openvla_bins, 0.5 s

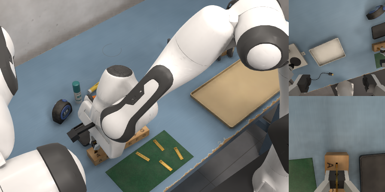R -150 147 1277, -30 76 57, -58 -62 53, 2. L -437 -5 1059, 1 57 82, 93 -30 20, 80. Camera 1138, 1 -65 -76

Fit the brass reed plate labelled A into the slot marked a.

128 132 133 128 128 128 1 128 128 128 128 128 128 255
